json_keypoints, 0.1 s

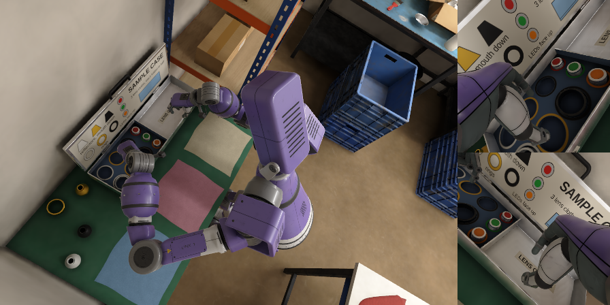R 485 -151 142, 0 0 -100, 98 20 0, 22, tips 15 21 124, 15 73 125, 6 44 74, -10 40 66. L 543 102 100, 0 0 -100, -90 44 0, 44, tips 15 -6 124, 15 -86 125, 6 -44 74, -10 -41 66. Base. Camera 253 411 1175, -3 -45 -89, -87 -42 25
{"right": {"points": [484.7, -150.7, 261.7, 464.2, -155.1, 141.7, 505.1, -146.6, 141.7], "thumb": [14.6, 21.4, 124.3], "index": [15.1, 72.6, 125.3], "middle": [6.0, 43.8, 74.0], "ring": [-10.0, 40.0, 65.9]}, "left": {"points": [542.6, 101.6, 220.3, 514.3, 116.0, 100.3, 571.3, 87.8, 100.3], "thumb": [15.0, -6.5, 124.3], "index": [14.8, -86.4, 125.4], "middle": [6.1, -43.7, 74.2], "ring": [-10.0, -40.6, 65.6]}, "base": [0.0, 0.0, 0.000]}

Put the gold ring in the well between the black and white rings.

{"right": {"points": [484.7, -150.7, 261.8, 464.1, -155.2, 141.8, 505.2, -146.6, 141.7], "thumb": [14.7, 22.0, 124.4], "index": [15.0, 71.7, 125.2], "middle": [5.9, 44.0, 74.3], "ring": [-10.0, 39.9, 66.0]}, "left": {"points": [552.0, 134.5, 220.4, 522.1, 145.1, 100.4, 582.2, 124.5, 100.4], "thumb": [14.9, -6.6, 124.3], "index": [14.9, -86.4, 125.4], "middle": [6.1, -43.7, 73.4], "ring": [-10.0, -40.0, 65.0]}, "base": [0.0, 0.1, 0.000]}
